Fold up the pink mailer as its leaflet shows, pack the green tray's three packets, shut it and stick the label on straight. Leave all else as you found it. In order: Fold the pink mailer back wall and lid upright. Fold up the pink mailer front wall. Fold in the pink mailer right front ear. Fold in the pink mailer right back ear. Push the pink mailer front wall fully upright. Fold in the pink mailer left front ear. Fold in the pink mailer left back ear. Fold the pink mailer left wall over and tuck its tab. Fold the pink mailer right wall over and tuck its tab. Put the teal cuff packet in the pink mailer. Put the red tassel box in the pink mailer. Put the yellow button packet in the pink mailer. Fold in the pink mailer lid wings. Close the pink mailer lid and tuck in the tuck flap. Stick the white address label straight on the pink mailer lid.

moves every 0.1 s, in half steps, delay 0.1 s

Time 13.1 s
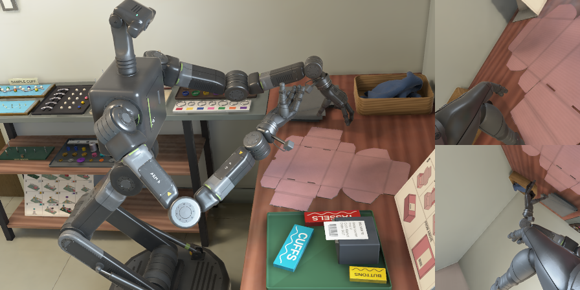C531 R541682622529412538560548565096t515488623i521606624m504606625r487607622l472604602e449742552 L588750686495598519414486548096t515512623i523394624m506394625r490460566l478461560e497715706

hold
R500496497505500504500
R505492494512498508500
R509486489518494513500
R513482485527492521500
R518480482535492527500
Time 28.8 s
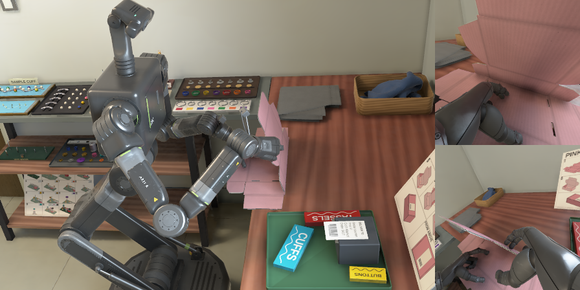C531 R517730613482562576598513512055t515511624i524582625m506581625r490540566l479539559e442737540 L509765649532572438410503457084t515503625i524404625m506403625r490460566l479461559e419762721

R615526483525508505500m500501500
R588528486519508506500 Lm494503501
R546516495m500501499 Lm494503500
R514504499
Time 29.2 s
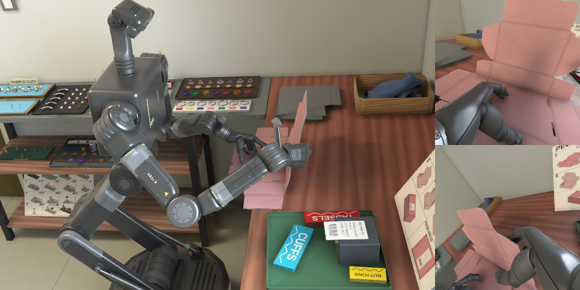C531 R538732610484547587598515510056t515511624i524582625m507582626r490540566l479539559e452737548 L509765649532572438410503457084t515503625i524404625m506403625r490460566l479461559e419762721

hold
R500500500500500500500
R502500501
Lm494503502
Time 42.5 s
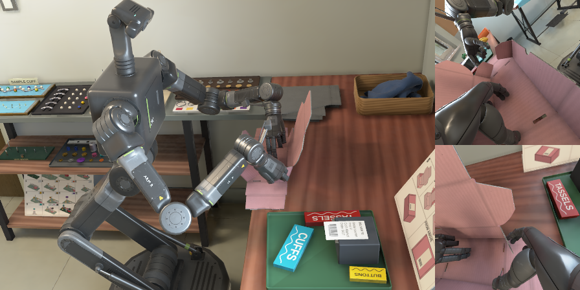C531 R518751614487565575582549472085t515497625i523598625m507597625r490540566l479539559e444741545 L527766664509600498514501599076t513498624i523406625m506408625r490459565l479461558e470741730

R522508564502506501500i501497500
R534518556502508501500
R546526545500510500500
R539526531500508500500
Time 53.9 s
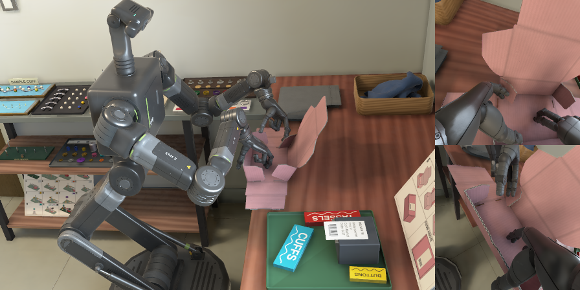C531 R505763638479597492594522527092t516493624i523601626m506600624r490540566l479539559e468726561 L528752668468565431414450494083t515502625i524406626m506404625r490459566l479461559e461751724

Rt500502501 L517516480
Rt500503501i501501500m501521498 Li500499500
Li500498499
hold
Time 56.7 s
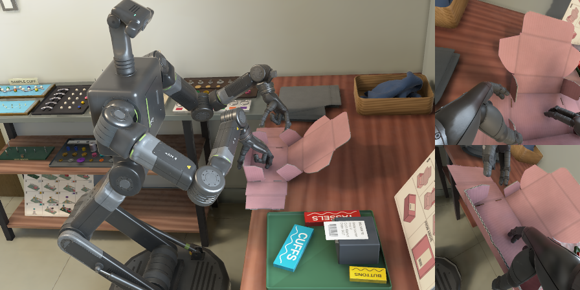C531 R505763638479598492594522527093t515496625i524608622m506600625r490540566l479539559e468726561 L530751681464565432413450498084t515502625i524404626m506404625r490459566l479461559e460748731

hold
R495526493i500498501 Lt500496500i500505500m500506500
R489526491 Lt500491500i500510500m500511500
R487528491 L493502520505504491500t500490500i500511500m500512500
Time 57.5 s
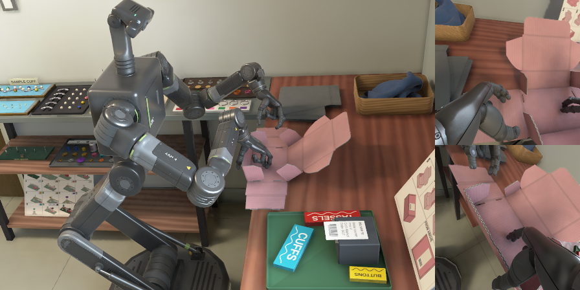C531 R504763637480598492594522527092t515496625i524601625m506604624r490540566l479539559e467726560 L525753693476577441405470499060t515491625i524417626m506417625r490459566l479461559e451748738

Rm501513500 L472510542525498440500e377524505
Rm501512500 L476512534527496438500i499502500m500502500e371524487
L477512530527496438500t500491499i499506499m500506499r500500498l500499498
Rm501511500 L477514530525494440500t500499500i500501500m500501500r500501500l500500501
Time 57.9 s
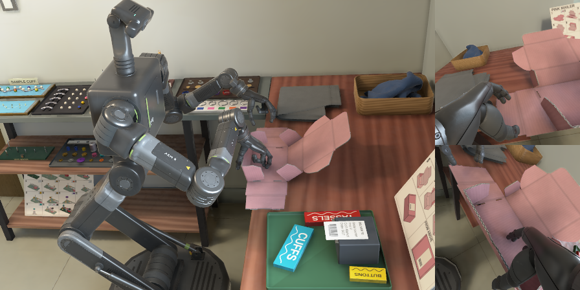C531 R504763637480598492594521527092t515496625i524601625m506605625r490540566l479539559e467726560 L520755703514589457401513496055t515489625i524418626m506419625r490459566l479461559e426752741

L478514529524494439500i500498500m500498500r500500501l500500501
Rm500510501 L479526527524496441500t500504500
L482542524522496447500m500498500
Rm500509501 L497556516516496463500
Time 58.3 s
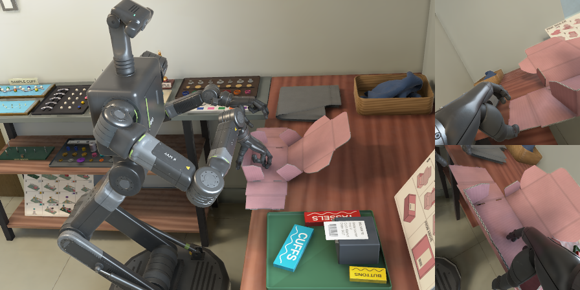C531 R504763637480598492594521527092t515496625i524601625m506604625r490540566l479539559e467726560 L516759710551581473415553499055t515488625i523418625m506418625r490460566l479461560e400753733

Rm500508501 L522556505
Rt501500500 L541534496
Rm501507500 L546500492498500499500
L536470494492496501500
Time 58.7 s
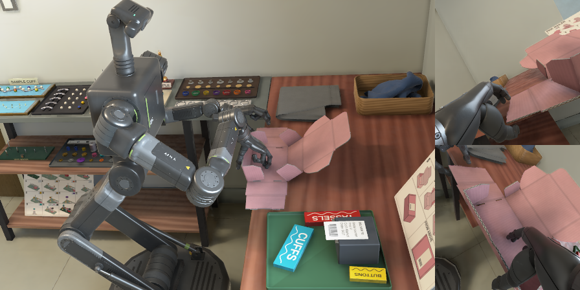C531 R504763637480598493594521527091t516496625i524601625m506603626r490540566l479539559e467726560 L521767712561576477422563501056t515489625i523418625m506418625r490460566l479461560e395752732

Rt500501500 L521450497479490506500
Rm500507501 L513446500461484511500
Rt499501500 L513454500449480514500e526528446
L514464502442476516500t501497500e526518464
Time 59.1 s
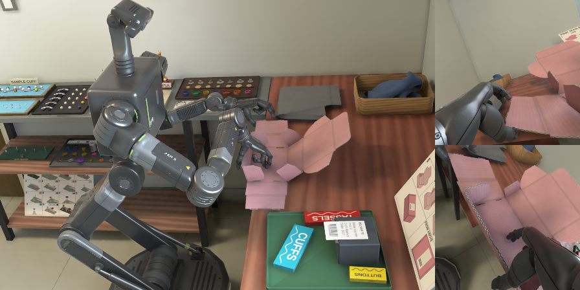C531 R504763637480598492594521527091t516496625i524601625m506604625r490540566l479539559e467726560 L524758711560573468420558483058t515491624i523418625m506418625r490460566l479461560e401757725

Rm500505502 L514466502437474517500t501496500e524510484
L511472502450480515500e518504497
R492528493m501504502 Lt501495500e510502501
Rt499500500m501503502 L506496500493496502500
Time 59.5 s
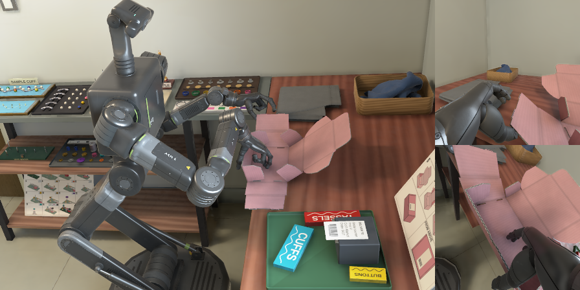C531 R505763637480598493594521527091t516496624i524601625m506604625r490540566l479539559e467726560 L526752711559565451420538454057t515490624i523418625m506418625r490460566l479461560e406760721

L504500498t501497500
Rm501502502
L504498495497504503500t501501500i500497500m500497500
L516494485490522512500t501508500i500492500m500492500
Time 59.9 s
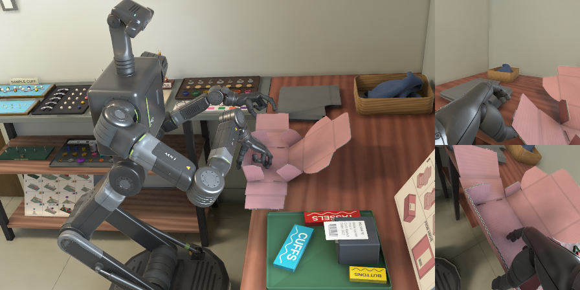C531 R505763637480598493594521527092t516496624i524601625m506604625r490540566l479539559e467726560 L526752711559564451420538453055t515488624i523418625m506418625r490460566l479461560e406760720

Rm500501502 L528488474480542523500t502516500i500487500m500487500
Rm500500502 L536484465475554529500t503519500i500484500m500484500
L537486463473554532500t502523496i500487500m500484500
Rm501500502 L547496458473552535500t502518494m500489500
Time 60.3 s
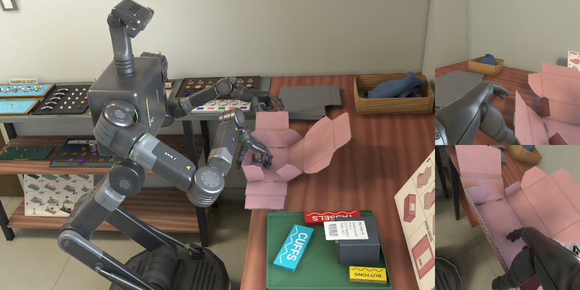C531 R505763637480598492594521527091t515496624i524601625m506604625r490540566l479539559e467726560 L530750705531563429405519475090t515506624i524400626m506402625r490460566l479461560e417754738

Rm501500502 L559508453476548537500i500496499
Rm501499502 L570522449482540540500
L577534447486534541500t503498501
L577538447489530541500t502494503
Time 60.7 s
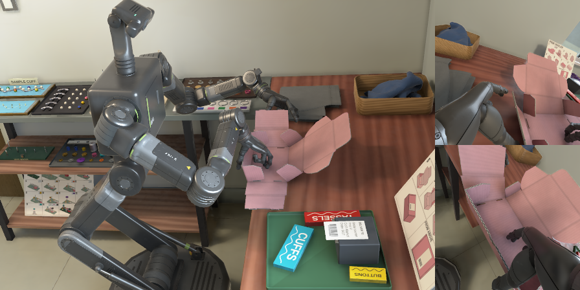C531 R505763637480598492594521527091t515496624i524601625m506603625r490540566l479539559e467726560 L540752695490553416401490506096t516522618i524395625m506394625r490460566l479461560e443746746

Rm501498502 L575538446489530538500t501491504
L555532439486538522500t502491503
L534522429482546506500t503491503
Rm500498502 L513508430482548500500t504492502
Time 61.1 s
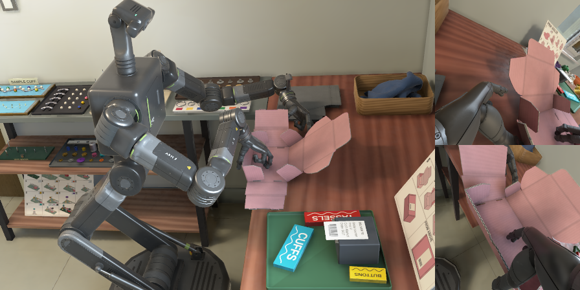C531 R505763637480598492594521527091t515496624i524601625m507603625r490540566l479539559e467726560 L552759684458540418410473533096t516514622i524395624m506394625r490460566l479461560e470739734

L500494439482546506500
R491528489497492513500 L479484463489526509500t504495501
R492528485497482513500 L459478486497502510500t502499500
R492526482495478515500m500498503 L448480503504488514500t503501499
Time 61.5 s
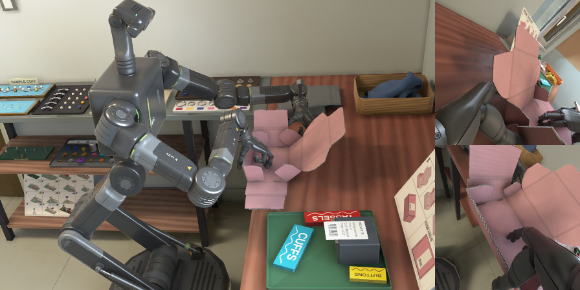C531 R506764637480598492593521531091t515496624i524601625m507601625r490540566l479539559e467726560 L549757674437530428422474557096t517507624i524394624m506394625r490460566l479461560e485730721

R492526482494476513500 L444478504506484518500
R493526481495476512500 L445480500507482522500t503500500
R493528481495476512500 L446484498510480525500
R492526482497484513500 L458488490517472517500t501499501
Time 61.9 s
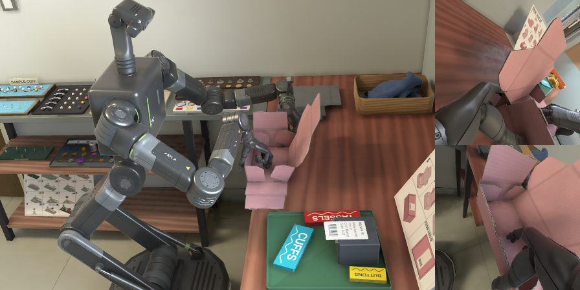C531 R506763635482598488587521545090t516496624i524601625m506600625r490540566l479539559e467725557 L538753675442525422420462547096t519508623i524394624m506394625r490460566l479461560e471740730

Rm501500503 L470494482522464505500t500499500
L481502479519462490500t499499500
Rm500501502 L484510478515466479500t499500500
R489528491 L486518480512474471500m500501500
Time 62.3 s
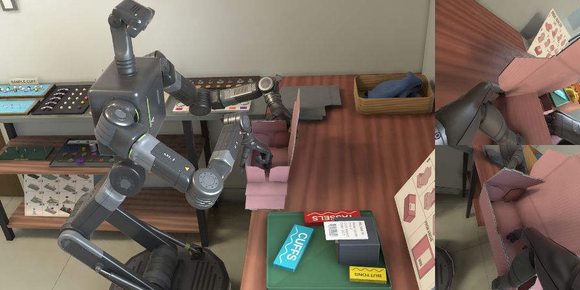C531 R506763634483598488584521550090t516496624i524601625m507600626r490540566l479539559e466724555 L534753672462535415412457521096t520507623i524394624m506393625r490460566l479461560e458745737

R489528491494500513500m500502502 L490524484509482465500t498499500
Rm500502502 L508520488507484474500t496498500e462526486
Rm500502502 L523512491506484487500t495498500
L524508494t493497501
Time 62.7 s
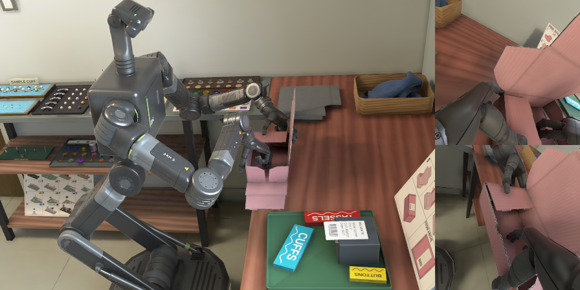C531 R506763634483598487584521550090t515496624i524601625m506601625r490540566l479539559e466724555 L534755670481545413404473507096t522510622i524394624m506394625r490460566l479461560e448749738

Rt499499500m500502502 Lt492496501
Rt499497500 Lt492495501
Lt492494501
Rt500498500 Lt491494501
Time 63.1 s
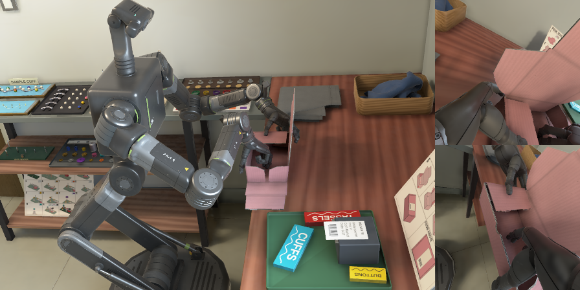C531 R506763634483598488584521550093t515493624i524601625m506601625r490540566l479539559e466724555 L535756670484546413404474504096t521512622i524394624m506394625r490460566l479461560e448750737

Lt491494501
Lt490494501
Lt490494501
Lt490494501
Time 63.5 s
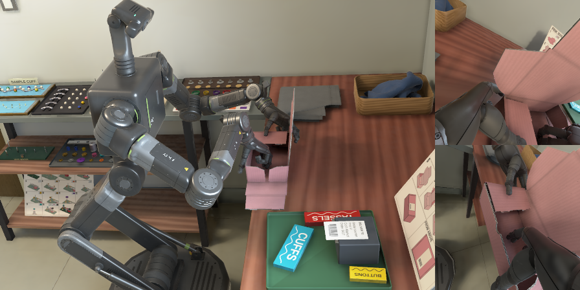C531 R506763634482598488584521550096t515491624i524601625m506602625r490540566l479539559e466724555 L535755670484546413404474504096t519512622i524394624m506394625r490460566l479461560e448750737

Rt500502500 Lt490493501
Lt490493501
Rt500502501m501501502 Lt490493500
Lt490494500
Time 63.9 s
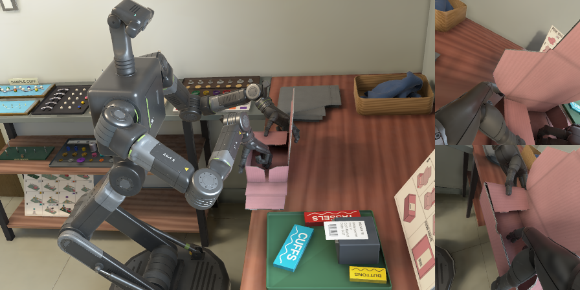C531 R506763634482598488584521550094t515493624i524601625m506601625r490540566l479539559e466724555 L535755670484546413404474504096t517512622i524394624m506394625r490460566l479461560e448750737

Lt490494500
hold
Rt499502500
Rm500501502
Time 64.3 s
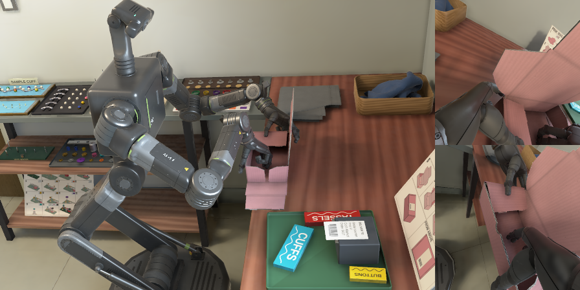C531 R506763634483598488584521550094t515492624i524601625m507602625r490540566l479539559e466724555 L535756670484546413404474504096t515511622i524394624m506394625r490460566l479461560e448750737

hold
hold
Rt499500500
Lt493495501
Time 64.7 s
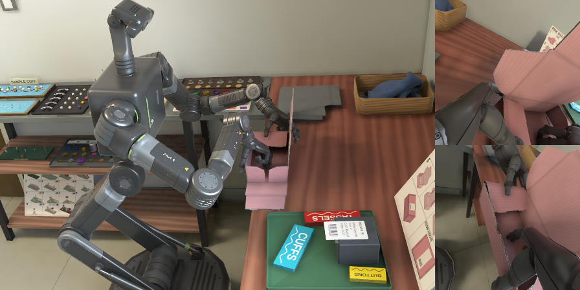C531 R506763634483598488584521550093t515494624i524601625m506601625r490540566l479539559e466724555 L535756670484546413404474504096t514511622i524394624m506394625r490460566l479461560e448750737

hold
hold
Rt500501500 Lt494494501
Rt500502500 Lt494495500
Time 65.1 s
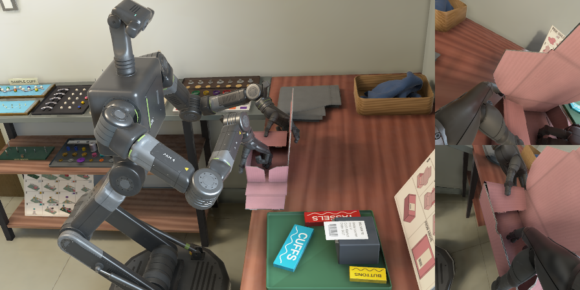C531 R506763634483598488584521550093t515493624i524601625m506601625r490540566l479539559e466724555 L536756670484546413404474504096t514512622i524394624m506394625r490460566l479461560e448750737

Rt500503501
Lt495496500
Lt495496500
hold
hold
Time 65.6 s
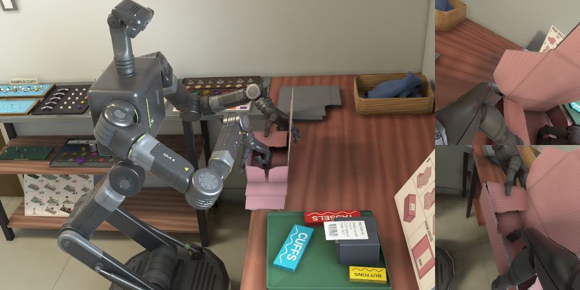C531 R506763634483598488584521550092t515495625i524601625m506602625r490540566l479539559e466724555 L535756670484546413404474504096t514510622i524394624m506394625r490460566l479461560e448750737

hold
Lt495497500
hold
hold
Lt495496501
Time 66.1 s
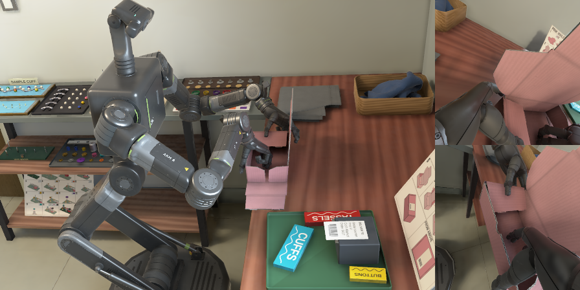C531 R506763634482598488584521550092t515495625i524601625m506602625r490540566l479539559e466724555 L535756670484546413404474504096t515511622i524394624m506394625r490460566l479461560e448750737

Lt496496501
Rm500502501
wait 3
Rm500501502
hold
hold
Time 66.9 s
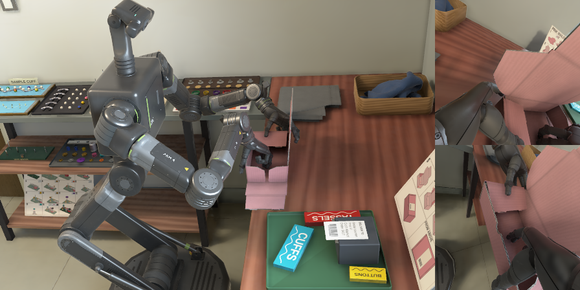C531 R506763634482598487584522550092t515495625i524601625m506602624r490540566l479539559e466724555 L536756670484546413404474504096t515511623i524394624m506394625r490460566l479461560e448750737

Rm500501503
Lt496496500
hold
L506506500504496498500t498489503i500503501m500503500
L503504505514472499500t499485502i500508501m500509500
L500500513524448497500t499481502i500511501m500512500e458518490
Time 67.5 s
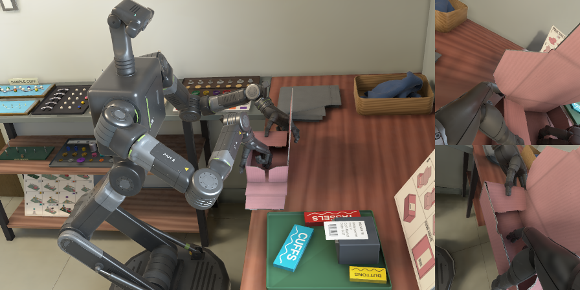C531 R506763634482598488584521550091t515495625i524601625m506601625r490540566l479539559e466724555 L536756670486547413403474501096t516509623i524396625m506396625r490460566l479461560e448750737

L488492514533436489500t498486500i500512500m500512500e445532471
L480484511537438479500t497488500i500511500m500512500
L464480506541448467500t497488500i500511500m500512500
L452478501547460458500t497487500i500511500m500512500
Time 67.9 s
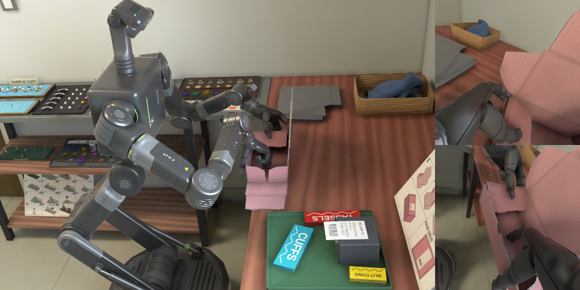C531 R506763634483598488584521550091t515495625i524601625m506601625r490540566l479539559e466724555 L533754673526564428410488457068t518494624i523412626m506412625r490460566l479461560e438755732

L448476493551480459500t497496500i500501500m500501500
Rm500502502 L456480483554502468500t497493500i500503500m500503500r500500498l500500498
Rt500501500 L475490473553528488500t498492499i500504499m500504499r500500497
L495498466550546509500t498492499m500506499l501500497
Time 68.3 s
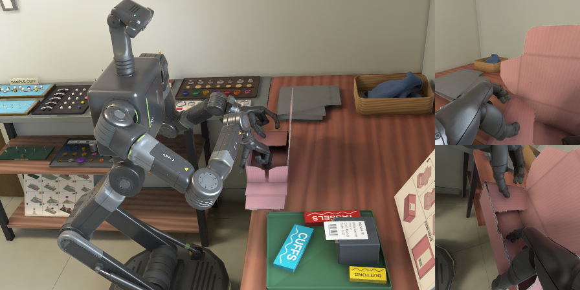C531 R506763634483598488584521550091t515495625i524601625m506602625r490540566l479539559e466724555 L525749673549573452417523449052t518484625i524417626m506418625r490459566l479461559e426760725

L509502471542552531500t498492498i500506499m500507499r500500498
L514506475533550547500t498506501i500502501m500502501r500500502l500500502
L510504482531552550500t498509501i500501501m500500501l500500502
L506500490529558543500t498510501
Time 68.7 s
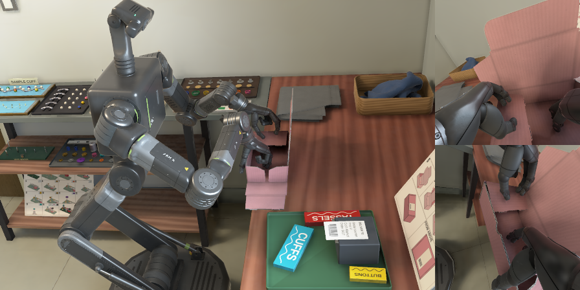C531 R506763634483598488584521550091t515496625i524601625m506601626r490540566l479539559e466724555 L523750667517592465401514491039t516478624i523424625m506425624r490460564l479461558e446753733

Rm500502501 L503500500525566532500t499503500m500498501l500500501
L499500504523570525500
L498500509521572521500t500499500
L496500507520574520500
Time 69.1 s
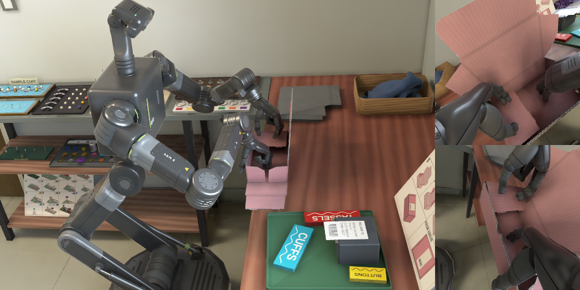C531 R506763634482598488584521550091t516496625i524601625m506601625r490540566l479539559e466724555 L522749668485597484407491536045t515484624i523424626m507423625r490460566l479461560e463742737

Rm500502502 L499500507518574513500
L500502506516574503500
L502504504512574495500m499501501
L502504504511576491500
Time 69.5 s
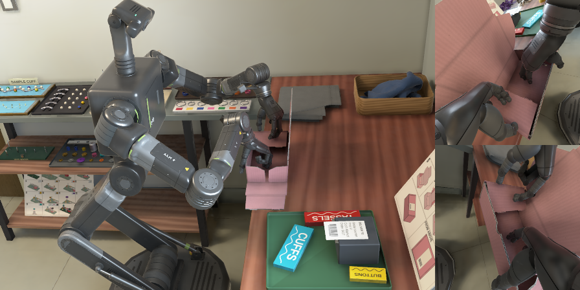C531 R506763634482598488584522550091t516495625i524601625m506601625r490540566l479539559e466724555 L521749671477597507438479576045t515483624i523424626m506423625r490460566l479461560e473734737

Rm500503502 L503506505506576487500m500501501
L503508505502576486500
L505510507489570482500
Rm500503503 L508512509472566481500
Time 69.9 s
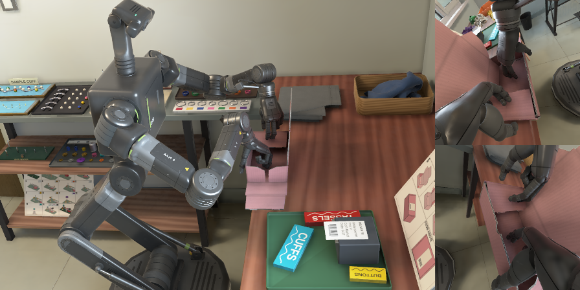C531 R506763634482598488584522550091t516495625i524601625m506601625r490540566l479539559e466724555 L522750672493598518482481597044t515483624i523424626m506424626r490460566l479461560e476730737

L508518512453552481500m500499500
L506524511445540481500
L502530501457524476500
Rt499501500 L495534488479510469500m500498500
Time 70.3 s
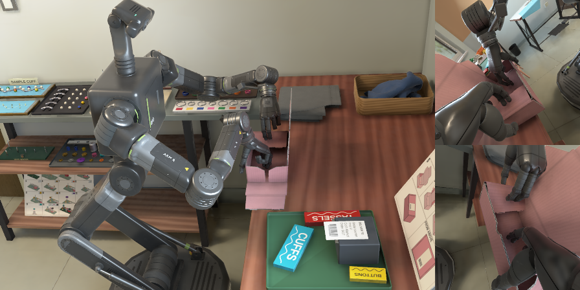C531 R506763634483598488584521550091t516495625i524601625m506601626r490540566l479539559e466724555 L524753673509599486516512598044t515483624i523424626m506425625r490460566l479461560e469733742

L493538481510496464500
Rm500504501 L496536483533488462500e476514503
L499524489529488472500m500501500e491508498
L502510494m500501500
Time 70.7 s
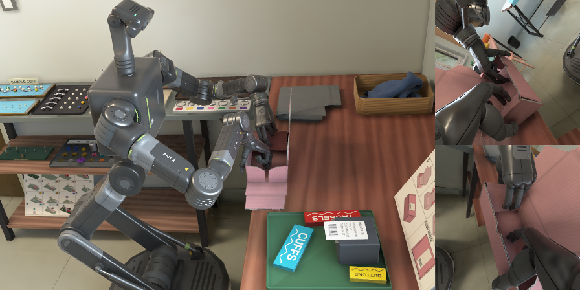C531 R506763634483598488584521550090t515496625i524601625m506601625r490540566l479539559e466724555 L523760671532595495516500599045t515483624i523423626m506423625r490460566l479461560e461737745

hold
Li501501499
hold
Rm500504502 L503502500503500500500t500495500m500505500
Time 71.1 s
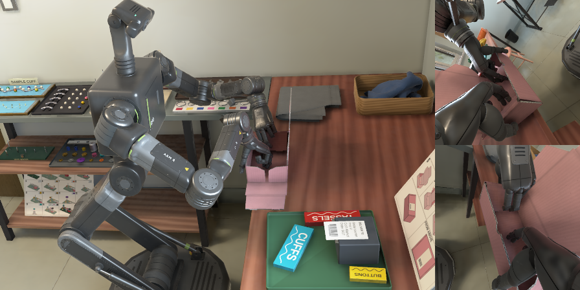C531 R506763634482598488584521550090t515496625i524601625m506601625r490540566l479539559e466724555 L523760671535594497515497599045t515483624i524423625m506424625r490460566l479461560e461738745

L503504500504498501500i500499500
L502504501506498500500m500505500
L503504503506498500500t501495499i499502500m500503499
L503502503506498500500t501494499i499503500r500500499l500500499
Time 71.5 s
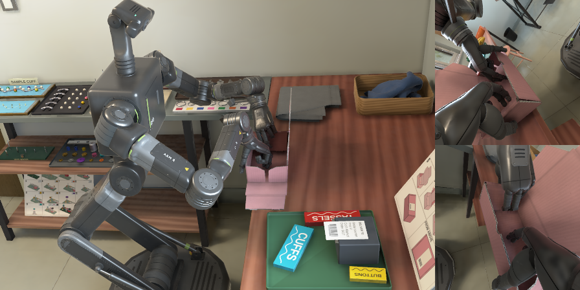C531 R506763634482598488584521550090t515496625i524601625m506601625r490540566l479539559e466724555 L523761671535594500514495599040t514480624i524423625m506427626r490460566l479461560e461738745

L503502503506498500500r500500498l500500498
L503502503506498500500t501495499i500504500m500505499
L503502503506498500500t501494499i500505500r500500498l501499498
Rt500501500 L503502503506498500500t501494499m500506498
